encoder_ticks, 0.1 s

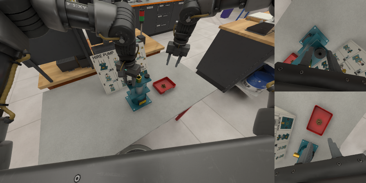R joints 127 24 -135 89 -62 34 -2, 583 -279 257, 0 1 -100, -46 -89 -1, 44. L joints 117 -1 -107 96 -70 25 154, 479 -5 231, 0 0 -100, 54 84 0, 40. Torso joints 718. Base. Head -6 53. Camera 125 -8 606, 60 -7 -79, -11 -99 0
3496,2319,508,3058,1343,2439,2020,44,3382,2035,832,3135,1252,2337,3804,40,718,0,0,2048,1975,2646

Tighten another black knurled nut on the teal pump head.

3495,2318,508,3057,1343,2439,2019,44,3381,2034,832,3133,1250,2338,3830,40,719,0,0,2048,1975,2646
